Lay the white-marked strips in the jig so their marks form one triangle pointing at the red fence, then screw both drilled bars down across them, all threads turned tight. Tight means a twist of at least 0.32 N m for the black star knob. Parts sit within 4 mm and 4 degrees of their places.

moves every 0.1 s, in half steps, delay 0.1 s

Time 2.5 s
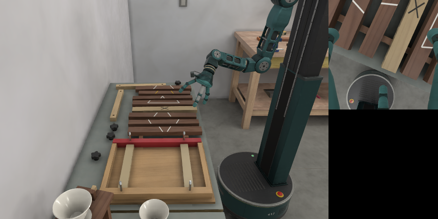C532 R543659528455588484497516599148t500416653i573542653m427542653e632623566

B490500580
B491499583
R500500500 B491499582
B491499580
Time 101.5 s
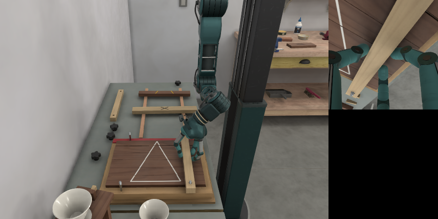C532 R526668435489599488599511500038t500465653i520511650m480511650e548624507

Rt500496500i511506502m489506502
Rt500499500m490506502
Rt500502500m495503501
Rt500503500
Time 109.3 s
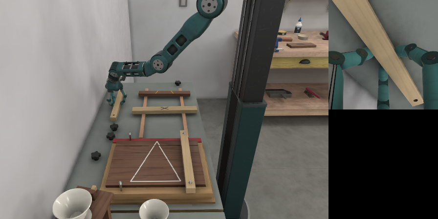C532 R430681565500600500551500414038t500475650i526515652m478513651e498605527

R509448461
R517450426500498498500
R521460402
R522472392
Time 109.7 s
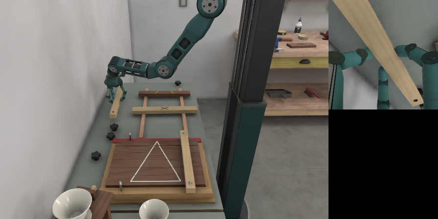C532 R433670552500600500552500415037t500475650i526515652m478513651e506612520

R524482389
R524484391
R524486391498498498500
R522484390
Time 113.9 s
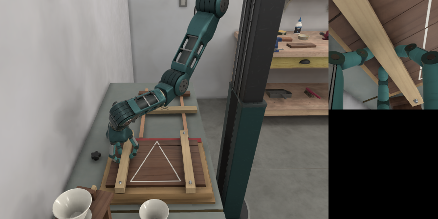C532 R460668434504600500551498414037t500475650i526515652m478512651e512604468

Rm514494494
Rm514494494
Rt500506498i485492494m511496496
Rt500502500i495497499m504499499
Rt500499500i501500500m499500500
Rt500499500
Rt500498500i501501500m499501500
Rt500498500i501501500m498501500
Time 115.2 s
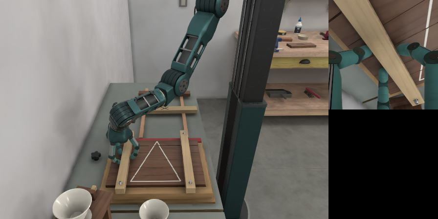C532 R460668434504600500551498414049t500469651i531518653m473516651e512604468

Rm497502501
R500498500t500498501
R500490500
R500478500t500499500
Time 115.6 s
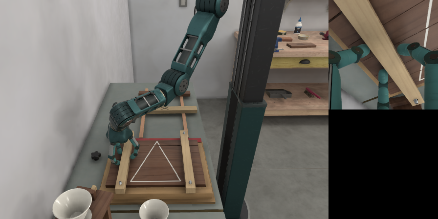C532 R460668434504600500551498414053t500466652i531518653m470517652e512604468

R500470500t500499500
R500470500
R500480500
hold
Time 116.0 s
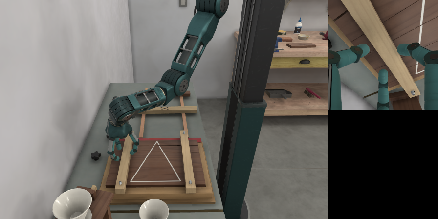C532 R460662434504600500551498414054t500465652i531518653m470517652e512605468

hold
hold
R494496521493498511500t500501500i498499500m502499500
R488492543488496523500t500507499i491495498m508495498
R483490574483494536500t500502499i497498499m502499499
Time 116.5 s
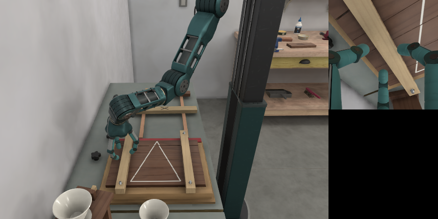C532 R460661435501600498552498415053t500465652i530518653m470517652e513607470

R476486594480490544500t500508498i490495497m509495497
R472488611486488543500t500498501i504502501m497502501
R466494615493488537500
R462506614500488524500
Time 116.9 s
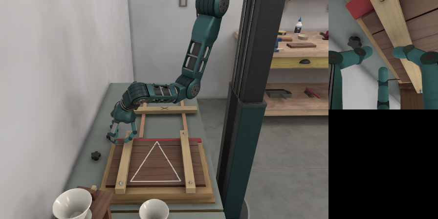C532 R454659453473595485557503418039t500471651i523513651m477513650e528620490

R462516612507490513500
R462526612512490501500
R462534610517488488500
R463538602518488478500
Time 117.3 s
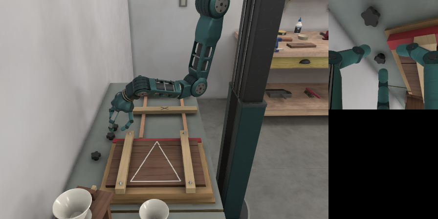C532 R446661478465592485563512424049t500467653i529517652m472516652e535623502

R466536589517490470500
R474530569515492471500
R482524546512496477500
R492512523507498487500
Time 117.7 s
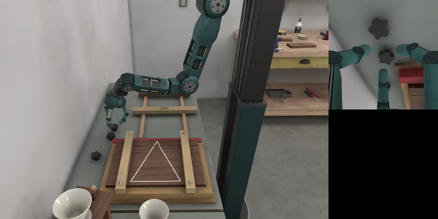C532 R439669497484599494571508430050t500467653i529517652m472516652e525621503

R499502508
hold
R502500500500500500500
R500502500500500498500
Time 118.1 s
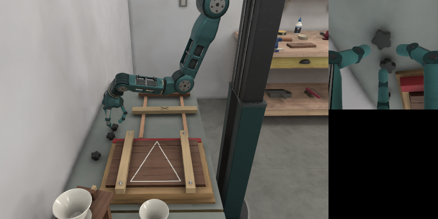C532 R438671500490599497573505431050t500467653i529517652m472516652e522620503

R495512509501500492500
R494522519505498488500
R494530521505498488500
R495538516503498490500
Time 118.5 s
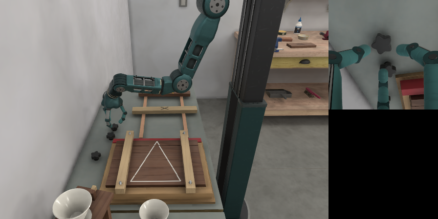C532 R438673502495600499573503432050t500467653i529517652m472516652e519619503

R497534508501498494500
R500526504
R500514500
hold
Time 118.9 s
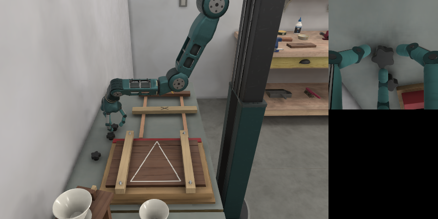C532 R437681505501600500574500433050t500467653i529517652m472516652e515617503

hold
hold
Rt500505500i496498500m503498501
R500500500
R500502500t500505500i496498500m504498500
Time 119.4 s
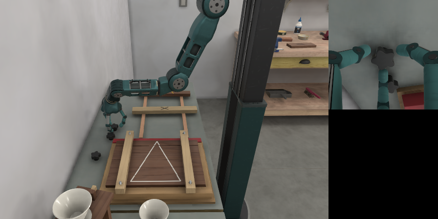C532 R437681505500600500574500433048t500468653i528516652m472516652e515617503

Rt500505500i496498500m505497500
R500500500t500505500i496498500m505497500
Rt500505500i496498500m505497500
Rt500501499i499499499m502499499
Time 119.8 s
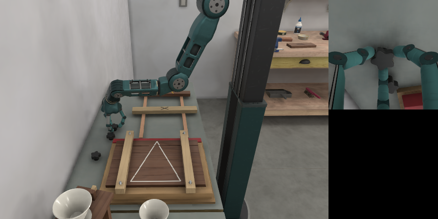C532 R437681505500600500574500433037t500475653i524514653m477513653e515617503

Rt500507497i492495496m509495496
Rt500512495i485491493m516491492
Rt500516493i481489491m520489490
hold
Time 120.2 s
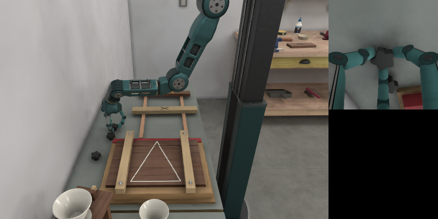C532 R437681505500600500574500433033t500476652i522513652m479512652e515617503

Ri483490492m518490491
hold
hold
R500478500
R504456496500498500500
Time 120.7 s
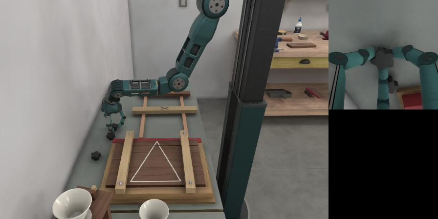C532 R438681505500600500574500433032t500476652i521512652m479512652e515617503

R516438476500484500500
R532430455500466500500
R547434438500452500500
R556444427500444498500
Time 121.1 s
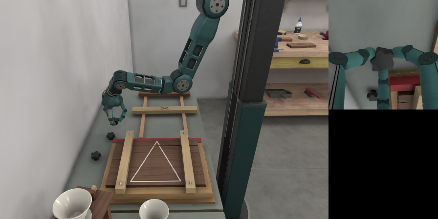C532 R443665496499600500587501451032t500476652i521512652m479512652e522620502

R559450420500440498500
R557454419500438498500
R555460421500438498500
R554466425498442498500
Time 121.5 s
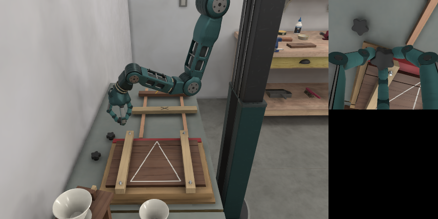C532 R454656481500600501599500488032t500476652i521512652m479512652e529622501

R543486440498456498500
R528504459498470498500
R512508481500484500500
R503504494
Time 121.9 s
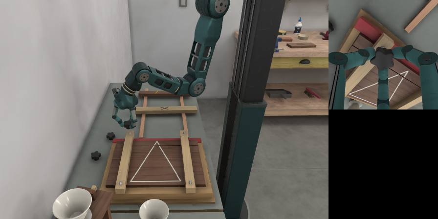C532 R462654470500600501598500518032t500476652i521512652m479512652e534623500

R500502500498500498500i484489492m517489491
Ri484489492m517489491
Ri484489492m517488491
Ri484489492m517488491
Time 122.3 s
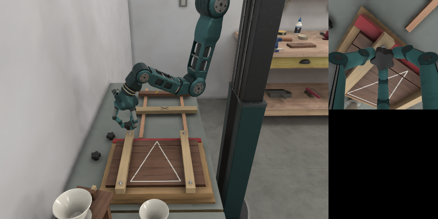C532 R462654470501600500598499518032t500476652i521512652m479512652e534623501

R500508500i484489492m517488491
R502516500i484489492m517488491
R502518502498500500500i484489492m517488491
R500518500i484489492m517488491
R500518500i484489492m517488491
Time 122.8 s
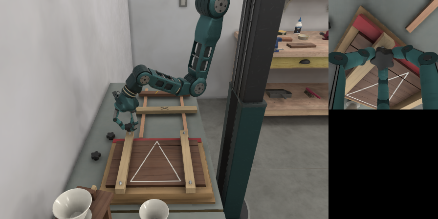C532 R463657470501600499598500518032t500476652i521512652m479512652e535623501

R500514500i484489492m517488491
R500508500i484489492m517488491
Ri484489492m517488491
Ri485489492m517488491
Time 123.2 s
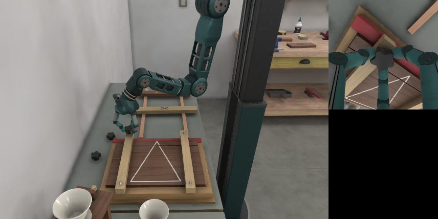C532 R463660470501600499598500518032t500476652i521512652m479512652e536623502

Ri484488492m517488490
R500498502500502500500i485488492m517488490
R500498502500518500500i485488492m517488490
R500500500500538500500i485488492m517488490
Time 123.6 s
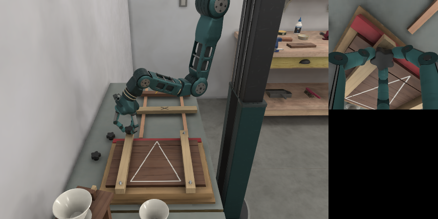C532 R463660470500600499599500516032t500476652i521512652m479512652e536623502

R500500500500562500500i485488492m517487490
R500498500500578500500i485488492m517487491
R500500500502586500500i485488492m517487491
R500498500502586500500i485488492m517487490
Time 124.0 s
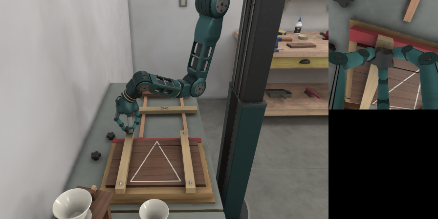C532 R463660470500600499595500469032t500476652i521512652m479512652e534622499

R500496500500568500500i485488492m517487490
R500496500500546500500i485488492m517487490
R500494502500524500500i485488492m516487490
Ri485488492m516487490
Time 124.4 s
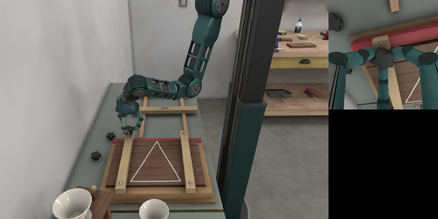C532 R463660469499600500571500430032t500476652i521512652m479512652e528621494

Ri485488492m517487490
Ri485488492m517487490
R500496502t500512495i489491494m513490493
Rt500504498i496497498m504496498
Rt500499500i501500500m499500500
R500498500t500499500
Rt500498500i501501500m499501500
